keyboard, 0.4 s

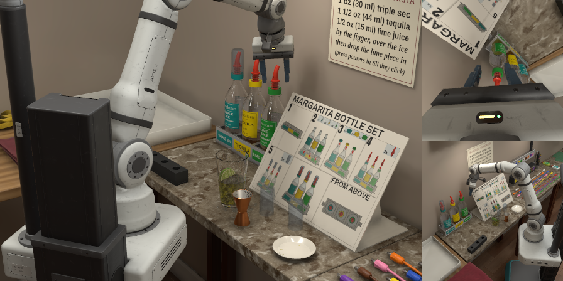R 181 559 1820, 12 97 23, -98 9 16, 52. Base. Camera 865, 0 38 92, 100 0 0

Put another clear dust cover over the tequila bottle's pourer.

> a8 f62 s88 k2 q11 j2
